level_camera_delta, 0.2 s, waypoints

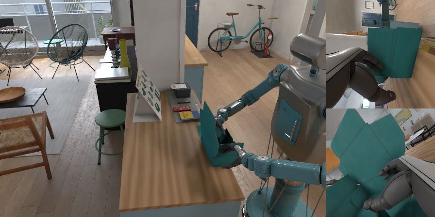R 282 804 1102, 10 10 -99, -98 -14 -12, 70, tips 18 6 125, 21 89 125, 4 92 125. L 272 778 859, -66 68 33, -15 31 -94, 62, tips 15 -8 124, 21 -85 125, 4 -85 125. Base. Camera 1737, -1 50 86, 100 2 0

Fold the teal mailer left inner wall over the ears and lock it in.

R500506500500500499502t492497499i500500500m498500500 L500498524513494493500t500500500i500500500m499500500 B500500500
